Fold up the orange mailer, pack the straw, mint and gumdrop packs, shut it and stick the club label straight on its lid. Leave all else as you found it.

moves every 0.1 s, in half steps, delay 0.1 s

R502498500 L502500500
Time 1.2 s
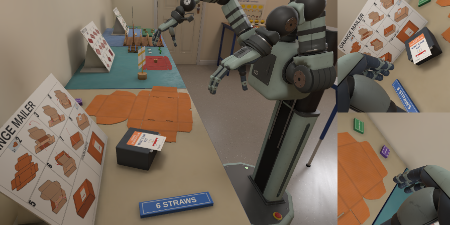C530 R494561509499600500402499482081t513490603i518589604m503590605r489590602e565509562 L542562391500600500599500517081t513510603i518411604m503411605r489410602e604495445

B502499504
B506498514
B512496529
L498500498 B518493543
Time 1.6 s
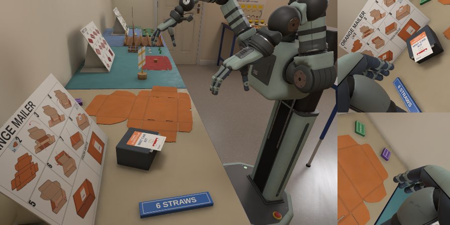C530 R491561504499600500402499478081t513490603i518589604m503590605r489590602e559509560 L544562388500600500598500521081t513510603i518411604m503411605r489410602e602495444

B524491554
L500500500 B528491563
R502500500 B530491569
B531490573
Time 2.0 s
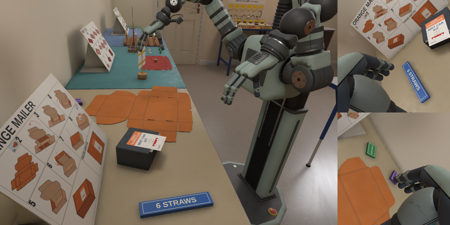C530 R476561479500600500408500461081t513490603i518589604m503590605r489590602e534509546 L550562375501600500592499539081t513510603i518411604m503411605r489410602e598495441

B532490573
B531490571
B528491565
B524492556
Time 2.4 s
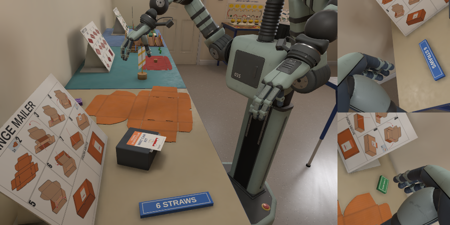C530 R467561447500600500418500442081t513490603i518589604m503590605r489590602e510509526 L561562361501600500582499557081t513510603i518411604m503411605r489410602e595495436

B520493546
B514495533
B507497518
hold
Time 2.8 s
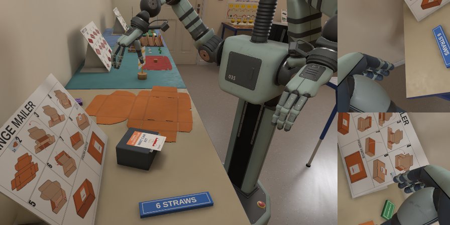C530 R466561431500600500425500434081t513490603i518589604m503590605r489590602e499509514 L568562356501600500575499566081t513510603i518411604m503411605r489410602e593495434

hold
hold
hold
hold
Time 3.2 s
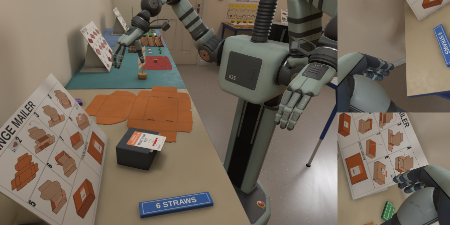C530 R466561432500600499425499434081t513490603i518589604m503590605r489590602e499509514 L568562356500600500576500566081t513510603i518411604m503411605r489410602e593495434

R467524507500496500500
R437548515500494502500
R422560519498492500500
R420560519498492500500
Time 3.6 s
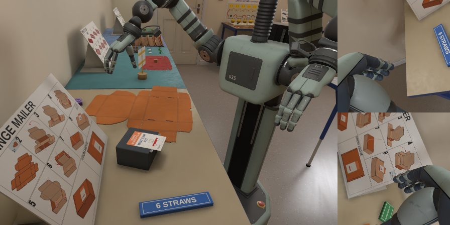C530 R455569434500600499428499431081t513490603i518589604m503590605r489590602e494515516 L568562356500600500576500566081t513510603i518411604m503411605r489410602e593495434

R422558517498492502500
R426556516498492502500
R426556516498492502500
R424558518500492502500
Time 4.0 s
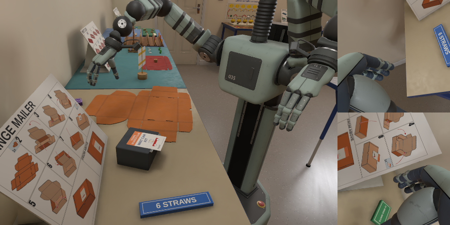C530 R437582437499600498432498427081t513490603i518589604m503590605r489590602e487524517 L568562356500600500576500566081t513510603i518411604m503411605r489410602e593495434

R424562516500492502500
R429564510498494502500
R431568504498494502500
R436568498
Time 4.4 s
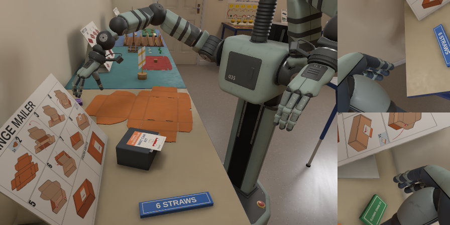C530 R421596440499600498436497423081t513490603i518589604m503590605r489590602e482533512 L568562356501600500576500566081t513510603i518411604m503411605r489410602e593495434

R440574493500496502500
R445578487500496502500
R447578481
R451572482500498502500
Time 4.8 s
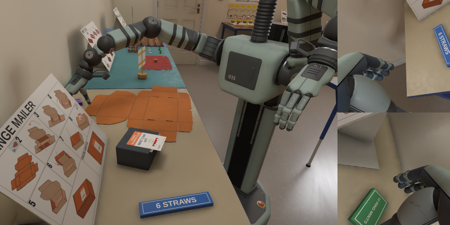C530 R408614437498600498438497422081t513490603i518589604m503590605r489590602e477547500 L568562356501600500575500566081t513510603i518411604m503411605r489410602e593495434

R473544490
R494514497
hold
hold
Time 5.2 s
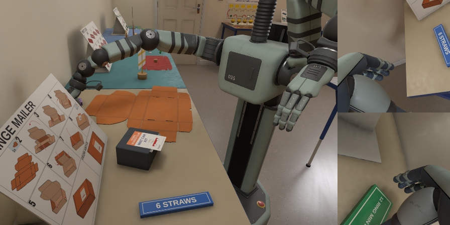C530 R404620436498600498438497421081t513490603i518589604m503590605r489590602e477554495 L568562356501600500576500566081t513510603i518411604m503411605r489410602e593495434

hold
R502498500
hold
R506496501
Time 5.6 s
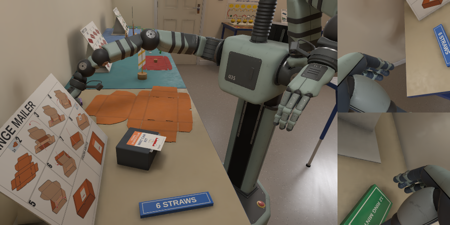C530 R404620436498600498438497421081t513490603i518589604m503590605r489590602e477554495 L568562356501600500576499566081t513510603i518411604m503411605r489410602e593495434

hold
R504496502
hold
hold
R506514501
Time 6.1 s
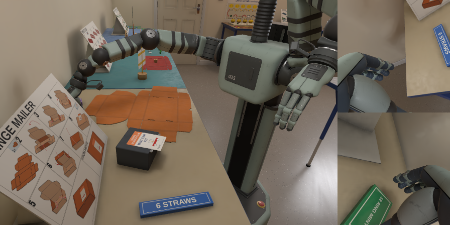C530 R404619436498600498438497421081t513490603i518589604m503590605r489590602e477553495 L568562356501600500576499566081t513510603i518411604m503411605r489410602e593495434

R508528501498500500500
R506532503
R504526502
R504524500
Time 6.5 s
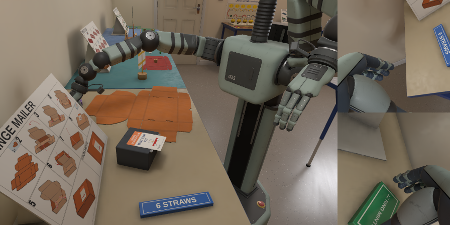C530 R405625436498600497438496421081t513490603i518589604m503590605r489590602e477557496 L568562356501600500576499566081t513510603i518411604m503411605r489410602e593495434

R504520500
R504512500
hold
hold
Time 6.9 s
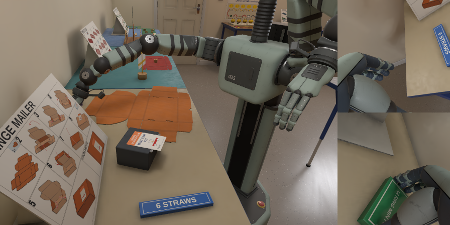C530 R405629436498600497438496421081t513490603i518589604m503590605r489590602e476559495 L568562356501600500576499566081t513510603i518411604m503411605r489410602e593495434

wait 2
Rt500502501i500498501m500498500r500498500
Rt500505501i500495501m500495500r500495500
Rt500508501i500492501m500492500r500492500
Rt500507500m500490500r500490500
Rt500501500i500501500m500495500r500495500
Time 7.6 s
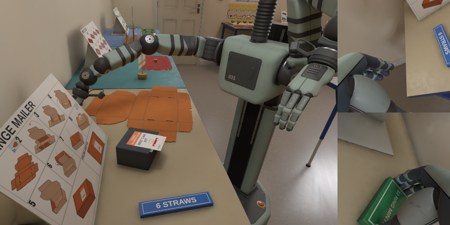C530 R405629436498600497438496421076t513494604i518583605m503582605r489582602e476559495 L568562356501600500576499566081t513510603i518411604m503411605r489410602e593495434

Rt500506501i500498500m500501500r500499500
Rt499515502i500493501m500499500r500499500
Rt499524502i500488501m500496500r500498500
Rt500524501m500494500r500497501
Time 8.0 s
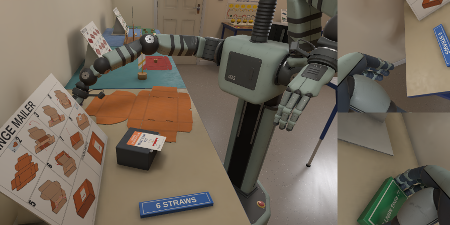C530 R405629436498600497438496421074t513496604i518582605m503583605r489583602e476559495 L568562356501600500576499566081t513510603i518411604m503411605r489410602e593495434

Ri500487501m500492500r500496501
R504490500
R510452501
R522416504e502444528
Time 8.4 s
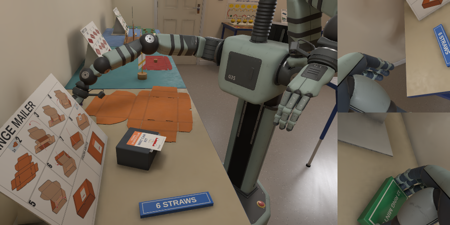C530 R405626436498600497438496421073t513497604i518582605m503582605r489582602e477556496 L568562356501600500576499566081t513510603i518411604m503411605r489410602e593495434

R555416511500496500500e503432560
R589440518500492498500e507436581
R605456519500492498500e511448583 L504498502
R611464520500492500500
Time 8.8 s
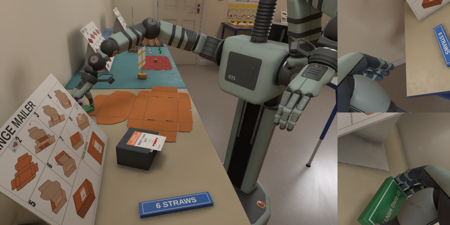C530 R421611439498600497441496419073t513497604i518582605m503582605r489582602e478542513 L568562356501600500576499566081t513510603i518411604m503411605r489410602e593495434

R611468518500492500500
R611470516502490498500
R612470506502490498500
R611472494500492498500
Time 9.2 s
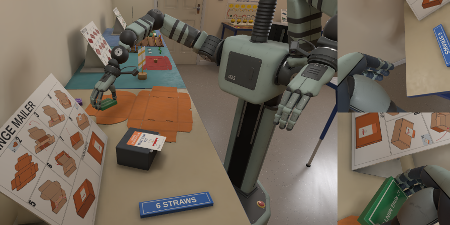C530 R444605442498600497447496415073t513497604i518582605m503582605r489582602e482536527 L568562356501600500576499566081t513510603i518411604m503411605r489410602e593495434

R608476477500492498500
R605480465502492498500e506478480
R601484451502492500500
R594490438500492500500
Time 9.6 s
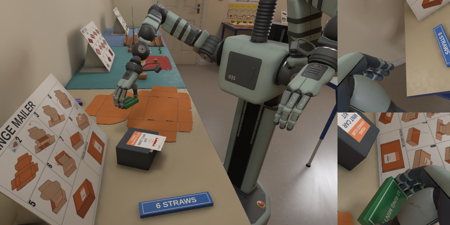C530 R467600435498600497452497412073t513497604i518582605m503582605r489582602e484530523 L568562356501600500576499566081t513510603i518411604m503411605r489410602e593495434

R587494425500492500500
R579496419500492498500
R574496414500494500500
R574498416500494500500
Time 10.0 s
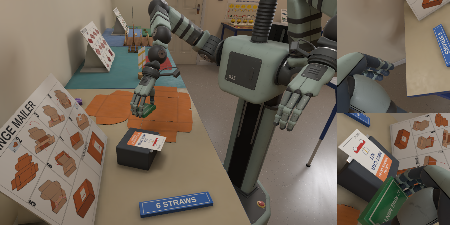C530 R484600417499600497457497410073t513497604i518582605m503582605r489582602e487524504 L568562356501600500575499566081t513510603i518411604m503411605r489410602e593495434

R574498414498494500500e524494404
R574500414498494500500e528502406
R572500414500492500500
R572498416500492500500
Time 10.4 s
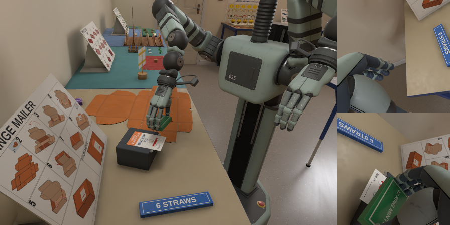C530 R500600398499600497462497408073t513497604i518582605m503582605r489582602e494523483 L568562356501600500575499566081t513510603i518411604m503411605r489410602e593495434

R572500416498494502500t499523501i499487502r501497500
R571508418498494502500
R562534429
R549564444498496500500
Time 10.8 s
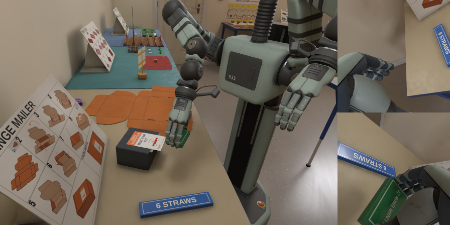C530 R515604380499600497465497406073t512496604i517582605m503582605r490583602e505526465 L568562356500600500575500566081t513510603i518411604m503411605r489410602e593495434

R527588470e508562449
R509598493500498500500e493566465
R500564504
R498520504
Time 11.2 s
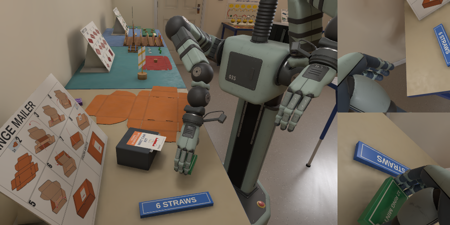C530 R518621376499600497467497406073t512496604i517582605m503582605r490583602e506537457 L568562356501600500576499566081t513510603i518411604m503411605r489410602e593495434

hold
hold
hold
hold
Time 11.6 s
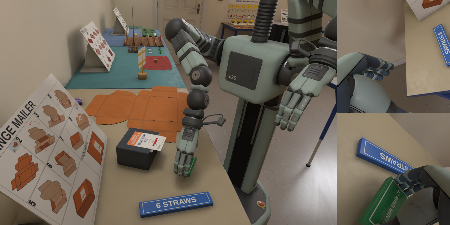C530 R518621376499600497467497406073t512496604i517582605m503582605r490583602e506537457 L568562356500600500575500566081t513510603i518411604m503411605r489410602e593495434

R498498504
R498498504
hold
hold
R500514504
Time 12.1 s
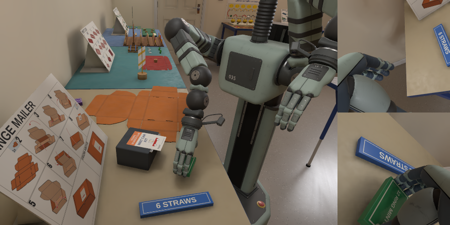C530 R518621376499600497467497406073t512496604i517582605m503582605r490583602e505537457 L568562356500600500576499566081t513510603i518411604m503411605r489410602e593495434

R500528504
R500536502
R500534502t500517501i500490501m501495500
R502520502t500506501i500497501m500498500r500499500
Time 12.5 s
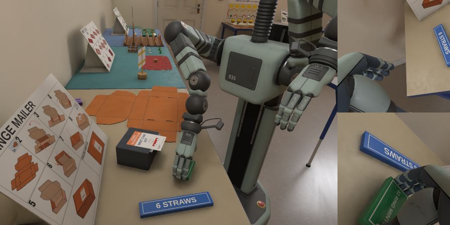C530 R517628376499600497467497406073t512496604i517582605m503582605r490583602e505542455 L568562356500600500576499566081t513510603i518411604m503411605r489410602e593495434

Rt500499500i500501500m500501500r500501500
hold
Rm500501500r500501500
Rt500500501i500501500m500501500r500501500
Rt500498500i500503500m500503500r500503500
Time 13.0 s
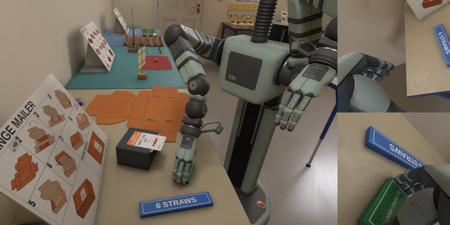C530 R518629376499600497467497406078t512494604i518584605m503584605r490584602e505542455 L568562356500600500576500566081t513510603i518411604m503411605r489410602e593495434

Rt500495499i500505499m500505500r500506500
Rt501495499
hold
Rt500499500
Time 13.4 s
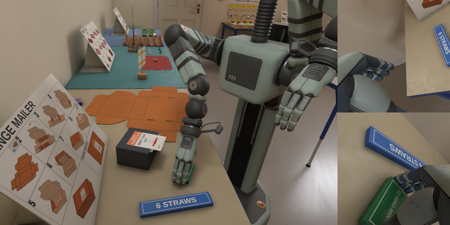C530 R518629376499600497467497406081t513489603i518589604m503589605r489590602e505542455 L568562356500600500576499566081t513510603i518411604m503411605r489410602e593495434

Rt500501500
hold
hold
R500492502
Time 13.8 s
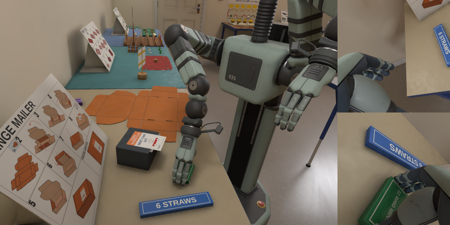C530 R518629376499600497467497406081t513489603i518589604m503589605r489590602e505542455 L568562356500600500576499566081t513510603i518411604m503411605r489410602e593495434

R500452502
R500410504m500501500
R495392510498502500500
R486396519500504500500
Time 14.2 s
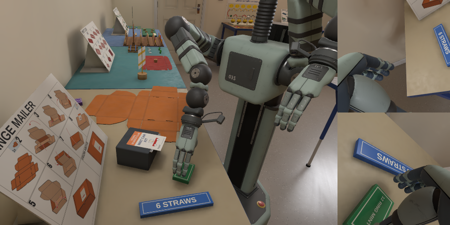C530 R517614377499600496466496406081t513490603i518589604m503589605r490590602e506532460 L568562356500600500576499566081t513510603i518411604m503411605r489410602e593495434

R464418541500506500500e479454552
R444444561500510500500e462468565
R431470574500514500500e456478570
R427488580500514500500
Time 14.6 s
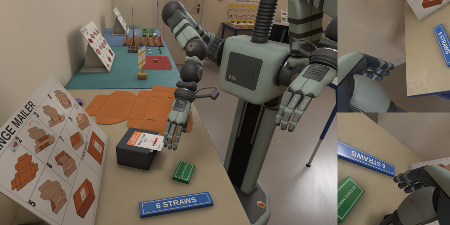C530 R506601388499600496460496409081t513490603i518589604m503590605r490590602e500524473 L568562356500600500576499566081t513510603i518411604m503411605r489410602e593495434

R427496582500514500500
R429498582502514500500
R427496580502514500500
R427496580500514498500e465508579
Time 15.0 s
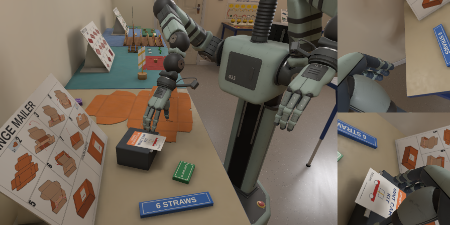C530 R490600406498600497450496413081t513490603i518589604m503590605r490590602e492522490 L568562356500600500576499566081t513510603i518411604m503411605r489410602e593495434

R427496580500514500500e469512582
R427498580500514500500e475514578
R425498578500514500500e481516577
R423500576502514500500e486518573
